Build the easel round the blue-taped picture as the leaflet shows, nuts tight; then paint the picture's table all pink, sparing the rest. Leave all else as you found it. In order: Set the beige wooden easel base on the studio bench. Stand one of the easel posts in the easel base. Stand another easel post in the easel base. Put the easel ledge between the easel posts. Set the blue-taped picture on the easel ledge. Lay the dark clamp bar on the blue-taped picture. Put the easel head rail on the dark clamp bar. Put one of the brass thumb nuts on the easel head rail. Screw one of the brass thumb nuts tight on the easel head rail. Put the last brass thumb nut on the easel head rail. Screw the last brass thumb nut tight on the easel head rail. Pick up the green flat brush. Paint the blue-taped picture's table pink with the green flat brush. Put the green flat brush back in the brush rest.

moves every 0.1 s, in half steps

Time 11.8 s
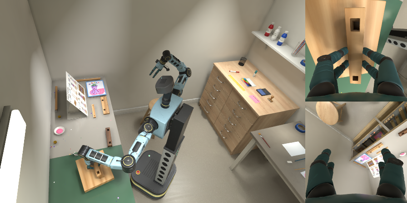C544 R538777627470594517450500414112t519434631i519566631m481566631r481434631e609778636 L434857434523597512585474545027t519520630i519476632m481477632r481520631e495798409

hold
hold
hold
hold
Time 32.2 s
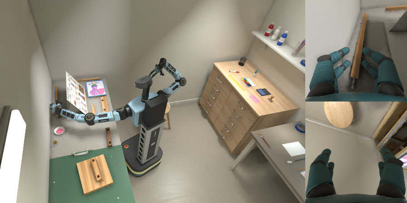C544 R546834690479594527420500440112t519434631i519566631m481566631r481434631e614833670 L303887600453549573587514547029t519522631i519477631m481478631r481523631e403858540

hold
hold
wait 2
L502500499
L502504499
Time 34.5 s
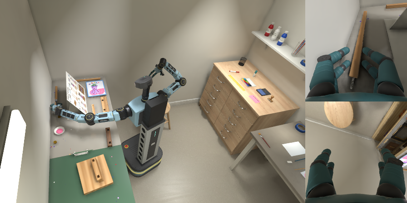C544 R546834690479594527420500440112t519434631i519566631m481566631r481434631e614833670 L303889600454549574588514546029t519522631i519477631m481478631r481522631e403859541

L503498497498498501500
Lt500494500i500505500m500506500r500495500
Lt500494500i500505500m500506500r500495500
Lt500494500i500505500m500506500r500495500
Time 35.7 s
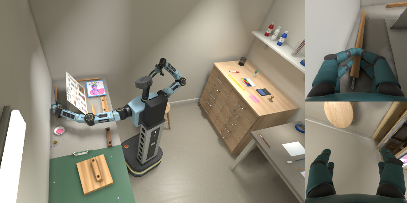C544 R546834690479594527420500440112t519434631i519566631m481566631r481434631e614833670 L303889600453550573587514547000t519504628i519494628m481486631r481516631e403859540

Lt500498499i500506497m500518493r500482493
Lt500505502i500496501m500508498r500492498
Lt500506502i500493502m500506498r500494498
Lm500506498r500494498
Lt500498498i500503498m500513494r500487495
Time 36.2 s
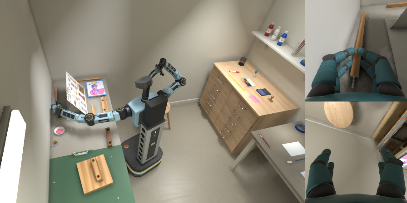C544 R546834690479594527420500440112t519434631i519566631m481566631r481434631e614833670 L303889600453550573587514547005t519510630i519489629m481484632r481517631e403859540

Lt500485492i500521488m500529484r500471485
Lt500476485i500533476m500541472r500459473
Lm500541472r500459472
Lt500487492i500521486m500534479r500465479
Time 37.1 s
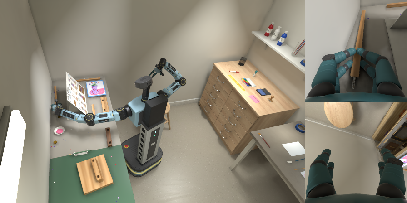C544 R546834690479594527420500440112t519434631i519566631m481566631r481434631e614833670 L303889600453550573587514547002t519509628i519491627m481485631r481517631e403859540

Lt500493497i500510495m500521491r500479491
Lt500480489i500527483m500535479r500465480
Lt500476485i500534476m500541471r500459472
Lt500484490i500524484m500538475r500462475
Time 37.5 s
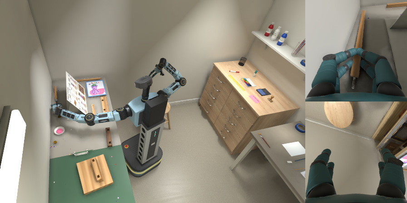C544 R546834690479594527420500440112t519434631i519566631m481566631r481434631e614833670 L303889600453550573587514547000t519505626i519495625m481486631r481516631e403859540

Lt500490495i500515491m500531483r500469483
Lt500497499i500506497m500522490r500478490
Lt500503501i500497501m500513495r500487495
Lt500508503i500490504m500505498r500495498
Lm500506498
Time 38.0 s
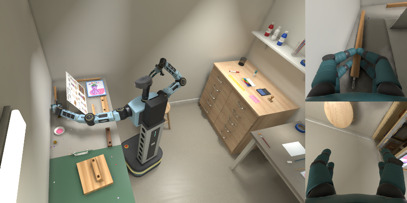C544 R546834690479594527420500440112t519434631i519566631m481566631r481434631e614833670 L303889600453550573587514547000t519508628i519492626m481485631r481516631e403859540

Lt500499500i500500501m500513495r500487495
Lt500485493i500520490m500529485r500471486
Lt500475485i500534477m500541472r500459473
Lt500480487m500541471r500459472
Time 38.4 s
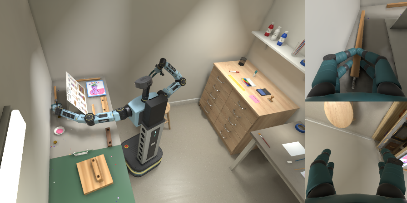C544 R546834690479594527420500440112t519434631i519566631m481566631r481434631e614833670 L303889600453550573587514547000t519505627i519495626m481486631r481515631e403859540

Lt500487493i500520487m500535479r500466480
Lt500494497i500511493m500527486r500474487
Lt500500501i500502499m500518492r500483493
Lt500506503i500493503m500508497r500492498
Lt500508503i500490504m500506498r500495499
Lt500506502i500492503
Lt500493497i500510495m500521491r500479491
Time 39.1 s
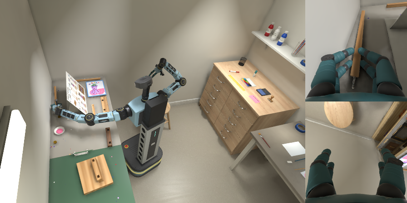C544 R546834690479594527420500440112t519434631i519566631m481566631r481434631e614833670 L303889600453550573587514547009t519512630i519487629m481484631r481517631e403859540

Lt500480489i500528483m500535479r500465480
Lt500476485i500534476m500541471r500459472
Lt500484490i500523483m500538474r500462475
Lt500490495i500515491m500531482r500470483
Lt500497499i500506497m500523489r500478490
Lt500503501i500497501m500513494r500487495
Lt500508503i500490504m500506498r500495498
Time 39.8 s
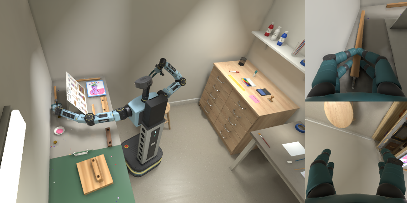C544 R546834690479594527420500440112t519434631i519566631m481566631r481434631e614833670 L303889600453550573587514546000t519507627i519494626m481485631r481516631e403859540

Li500490504
Lt500499500i500500501m500514495r500488495
Lt500485493i500520490m500529485r500472486
Lt500475485i500534476m500541472r500460473
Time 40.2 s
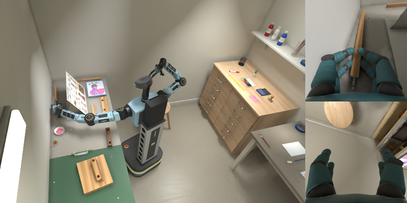C544 R546834690479594527420500440112t519434631i519566631m481566631r481434631e614833670 L303889600453550573587514547000t519507628i519492627m481485631r481516631e403859540

Li500530478m500541471r500459472
Lt500487493i500520487m500535479r500466480
Lt500494497i500511494m500527486r500474487
Lt500500501i500502499m500518492r500483493
Lt500506503i500493503m500508497r500492498
Lt500507503i500490504m500506498r500495499
Li500492503
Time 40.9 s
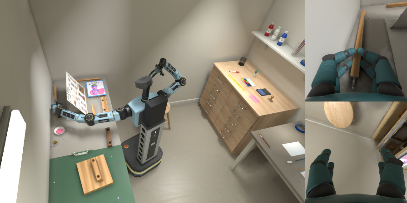C544 R546834690479594527420500440112t519434631i519566631m481566631r481434631e614833670 L303889600453550573587514547003t519510629i519490628m481484632r481516631e403859540

Lt500492496i500512494m500523489r500478490
Lt500479488i500529481m500537477r500464478
Lt500476485i500534476m500542471r500459472
Lt500485491i500522484m500538475r500463476
Lt500491495i500514492m500530483r500471484
Lt500497499i500505497m500522490r500479491
Lt500504502i500496502m500512495r500488496
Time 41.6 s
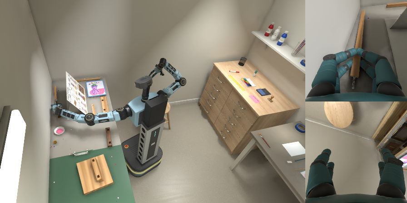C544 R546834690479594527420500440112t519434631i519566631m481566631r481434631e614833670 L303889600453550573587514546000t519506627i519495625m481485631r481515631e403859540

Lt500508504i500490504m500506498r500495499
Lt500507503
Lt500498499i500502499m500515494r500486494
Lt500484491i500521488m500530483r500470484
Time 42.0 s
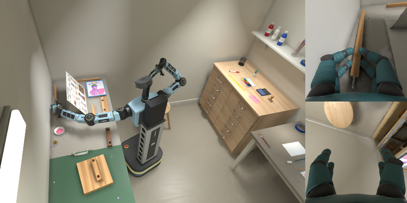C544 R546834690479594527420500440112t519434631i519566631m481566631r481434631e614833670 L303889600453550573587514547008t519512630i519488628m481484632r481516631e403859540

Lt500475484i500534475m500542470r500459471
Lt500480488i500528480r500460472
Lt500488494i500518489m500534480r500467481
Lt500494498i500510495m500526487r500475488
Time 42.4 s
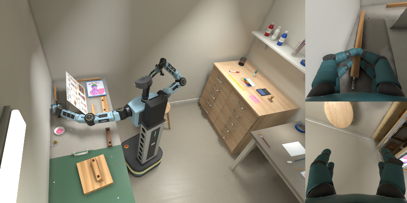C544 R546834690479594527420500440112t519434631i519566631m481566631r481434631e614833670 L303889600453550573587514547000t519506627i519495625m481485631r481515631e403859540

Lt500501501i500501500m500517493r500484494
Lt500507503i500492504m500508497r500494498
Lt500507503i500490504m500506498r500495499
hold
Lt500491496i500512494m500523489r500478490
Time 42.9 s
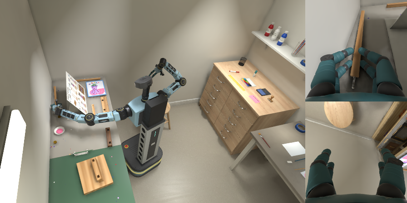C544 R546834690479594527420500440112t519434631i519566631m481566631r481434631e614833670 L303889599453550573587514547010t519512630i519486629m481484632r481516631e403859540

Lt500479488i500529481m500537477r500464478
Lt500476485i500534476m500542471r500459472
Lt500485490i500522484m500538475r500463476
Lt500491495i500514492m500530483r500471484
Lt500498499i500505497m500522489r500479490
Lt500504502i500496502m500512495r500489496
Lt500508503i500490504m500506498r500495498
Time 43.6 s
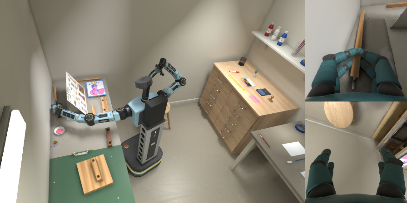C544 R546834690479594527420500440112t519434631i519566631m481566631r481434631e614833670 L303889600453550573587514546000t519507627i519494625m481485631r481516631e403859540

Lt500507503r500495499
Lt500498500i500502500m500515494r500486495
Lt500484493i500521489m500530484r500470485
Lt500475485i500534476m500542471r500459472
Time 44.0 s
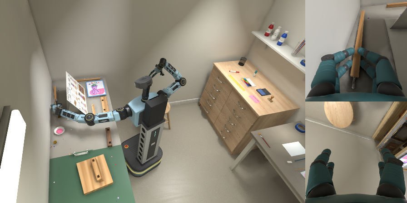C544 R546834690479594527420500440112t519434631i519566631m481566631r481434631e614833670 L303889600453550573587514547000t519507628i519493626m481485631r481516631e403859540

Lt500480487i500528479
Lt500487492i500519487m500535478r500466479
Lt500494497i500510494m500527486r500474487
Lt500499500i500502499m500518492r500483493
Lt500506503i500492504m500509497r500493498
Lt500508503i500490504m500506498r500495499
Lt500505502i500493503m500508497r500493498
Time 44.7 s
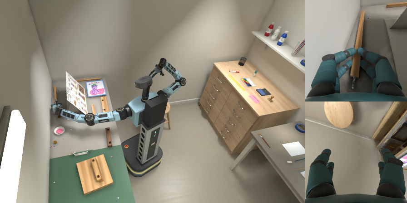C544 R546834690479594527420500440112t519434631i519566631m481566631r481434631e614833670 L303889600453550573587514547004t519510629i519490628m481484632r481516631e403859540

L504496499t500491495i500513493m500525488r500476489
L504488501500502500500t500478488i500530481m500538476r500463477
L508478499t500477486i500532477m500542471r500459472
L512468498500504500500t500484490i500523483m500539473r500462474
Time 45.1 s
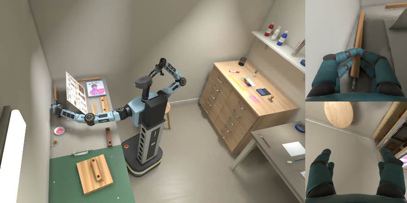C544 R546834690479594527420500440112t519434631i519566631m481566631r481434631e614833670 L304888600454550573588514546000t519505626i519496625m481486631r481515631e403858539

L515464495500506500500t500490494i500515490m500532481r500469482
L516464493500508500500t500496498i500506496m500523488r500477489
L518464490502508499500t500503501i500497501m500514494r500486494
L520464489502508499500t500508504i500489504m500505498r500495498
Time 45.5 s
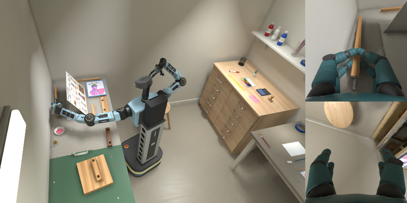C544 R546834690479594527420500440112t519434631i519566631m481566631r481434631e614833670 L306882599457550575589514542000t519506627i519494625m481485631r481516631e404856536

L518468492501508502500i500490504
L516474493t500501501i500498501m500511496r500489496
L511482494500504500500t500486493i500518491m500527486r500473487
Lt500476485i500533478m500539473r500460474
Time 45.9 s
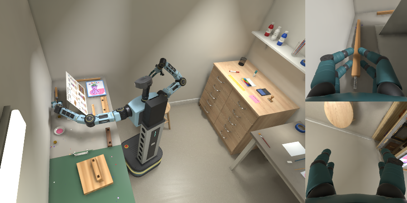C544 R546834690479594527420500440112t519434631i519566631m481566631r481434631e614833670 L309877597459550576591515539002t519509628i519491627m481486631r481516631e404854533

L504494499t500478486i500531478m500540471r500459471
Lt500487492i500520487m500535478r500464478
Lt500493497i500512494m500527486r500472486
Lt500499500i500503499m500518492r500481492
Lt500505503i500494503m500509497r500491497
Lt500507503i500490504m500505498r500494498
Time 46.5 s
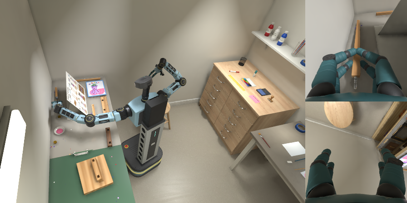C544 R546834690479594527420500440112t519434631i519566631m481566631r481434631e614833670 L309877597460550577591514539000t519507628i519494626m481486631r481516631e404854533

Lr500494498
Lt500495498i500506498m500518493r500482493
Lt500482491i500525486m500532482r500467482
Lt500476485i500535475m500541471r500458471
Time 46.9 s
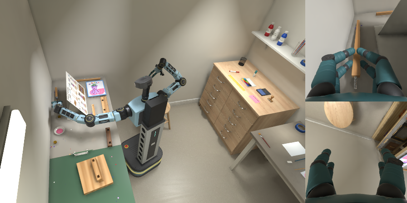C544 R546834690479594527420500440112t519434631i519566631m481566631r481434631e614833670 L309877597460550577591514539000t519506627i519494626m481486631r481516631e404854533

Lt500482488i500527480
Lt500487492i500520486m500536478r500464478
Lt500493496i500512493m500528485r500472485
Lt500499499i500503498m500519491r500480491
Lt500505502i500494502m500510496r500490496
Lt500508503i500490504m500505498r500495498
Lt500507503
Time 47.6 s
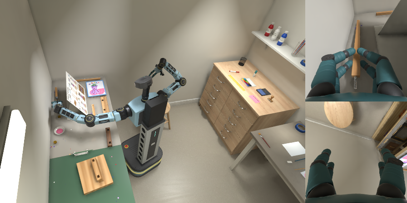C544 R546834690479594527420500440112t519434631i519566631m481566631r481434631e614833670 L309877597460550577591514539006t519511629i519489628m481485631r481517631e404854533

Lt500496499i500506498m500518493r500482493
Lt500482491i500524486m500532482r500467482
Lt500475484i500534475m500541471r500458471
Lt500482489i500525482m500539473r500460474
Lt500489494i500516490m500532481r500468481
Lt500496498i500507496m500524488r500476488
Lt500502501i500498501m500515494r500485494
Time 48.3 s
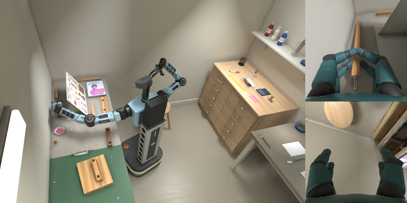C544 R546834690479594527420500440112t519434631i519566631m481566631r481434631e614833670 L309877597460550577591514539000t519506627i519495625m481486631r481516631e404854533

Lt500508503i500489504m500505498r500495498
Li500490504
Lt500502502i500496502m500509497r500491497
Lt500488495i500517492m500526488r500474488
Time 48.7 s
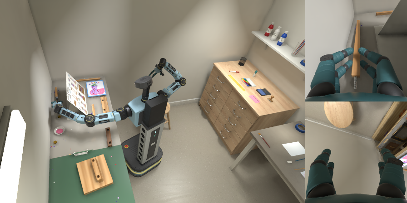C544 R546834690479594527420500440112t519434631i519566631m481566631r481434631e614833670 L309877597460550577591514539008t519512629i519487628m481485631r481517631e404854533

Lt500477487i500532480m500538475r500461476
Lt500477486i500532478m500541472r500459472
Lt500486491i500521486m500536477r500464477
Lt500492496i500512493m500528485r500472485
Lt500498499i500504498m500519491r500480491
Lt500505502i500494502m500510496r500490496
Lt500507503i500490504m500505498r500495498
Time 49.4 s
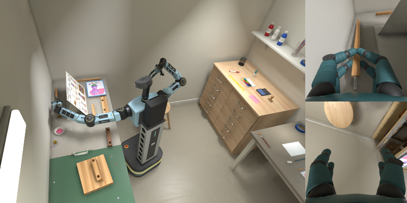C544 R546834690479594527420500440112t519434631i519566631m481566631r481434631e614833670 L309877597460550577591514539000t519508628i519493626m481485631r481516631e404854533

hold
Lt500496499i500504499m500516494r500484494
Lt500483491i500523487m500531483r500469483
Lt500475485i500534476m500541471r500458472
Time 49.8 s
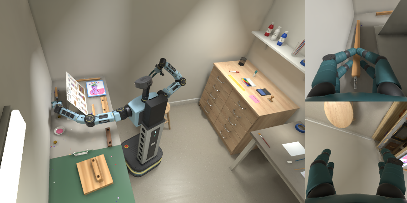C544 R546834690479594527420500440112t519434631i519566631m481566631r481434631e614833670 L309877597460550577591514539000t519505627i519495626m481486631r481516631e404854533

Lt500482488i500527480m500540472r500460472
Lt500489494i500518489m500533480r500467481
Lt500495497i500509495m500525487r500475488
Lt500501501i500501500m500516493r500484494
Lt500508503i500491504m500506498r500494498
Li500490504m500505498r500494498
Lt500504501i500493502m500508497r500492497
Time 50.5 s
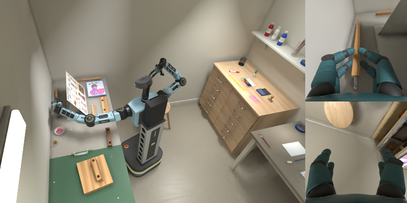C544 R546834690479594527420500440112t519434631i519566631m481566631r481434631e614833670 L309877597460550577591514539008t519512629i519488629m481485631r481517631e404854533

Lt500490496i500514493m500524489r500476489
Lt500478488i500530480m500537476r500463477
Lt500477486i500533477m500541471r500459472
Lt500485491i500521486m500537476r500463477
Lt500492496i500513493m500529484r500471485
Lt500498499i500504498m500520490r500480491
Lt500504502i500495502m500511496r500489496
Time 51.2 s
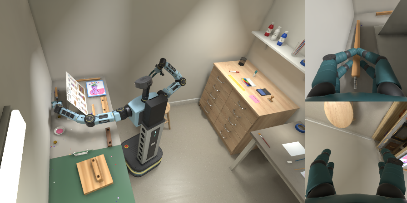C544 R546834690479594527420500440112t519434631i519566631m481566631r481434631e614833670 L309877597460550577591514539000t519506627i519495625m481486631r481516631e404854533

Lt500508503i500490504m500505498r500495498
L504496494500502500500
L508492485499502498500t500495498i500507497m500519492r500481492
L512486471500504494500t500481490i500525485m500534480r500466481
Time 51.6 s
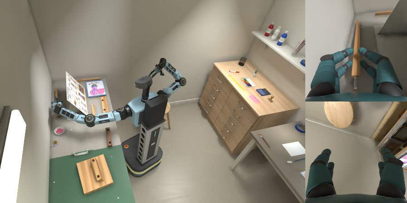C544 R546834690479594527420500440112t519434631i519566631m481566631r481434631e614833670 L309877596460550577591514538007t519512629i519488628m481485631r481516631e404854533

L518482458499504492500t500475485i500534476m500541471r500459472
L521478449499506490500t500483490i500524483m500538474r500461475
L523478446499506490500t500490495i500515491m500531482r500469483
L523476446499506490500t500496498i500506497m500523489r500477489
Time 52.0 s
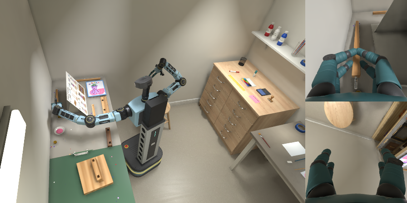C544 R546834690479594527420500440112t519434631i519566631m481566631r481434631e614833670 L312874588465553578593509536000t519505626i519496625m481486631r481516631e406852529

L521478449499508490500t500502501i500497501m500514494r500486494
L520480451499506490500t500508503i500489504m500505498r500495498
L517484461499506492500t500507503i500490504
L512488473498504494500t500501501i500498501m500511496r500489496
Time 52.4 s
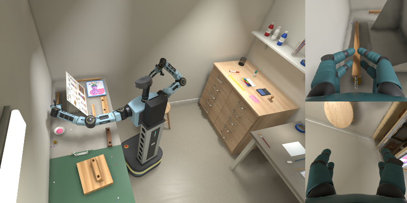C544 R546834690479594527420500440112t519434631i519566631m481566631r481434631e614833670 L315871580471555578595503532007t519512629i519488628m481485631r481517631e406850527

L508492487t500487494i500518491m500527487r500473487
Lt500476486i500533478m500539474r500460474
Lt500478487i500531479m500540472r500459472
Lt500486492i500520487m500534478r500464478
Lt500493497i500511494m500527486r500472486
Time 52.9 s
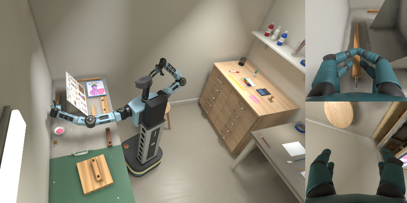C544 R546834690479594527420500440112t519434631i519566631m481566631r481434631e614833670 L316870578473556578595502531000t519506627i519495625m481486631r481516631e406850527

Lt500499500i500503499m500518492r500481492
Lt500505503i500493503m500509497r500491497
Lt500507503i500490504m500505498r500494498 B499500500
Lr500494498 B497500500
Lt500495497i500506497m500517492r500482492 B496500501
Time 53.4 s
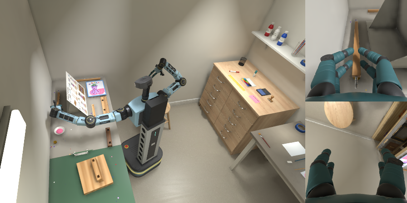C544 R546834690479594527420500440112t519434631i519566631m481566631r481434631e614833670 L317870578473556578595502531009t519512630i519487629m481485631r481517631e407850527

Lt500482490i500525485m500532481r500467482 B495500502
Lt500475485i500534476m500541471r500458472 B494500502
Lt500483489i500525482m500539473r500460474 B492500501
Lt500489494i500516490m500532481r500468482 B491500502
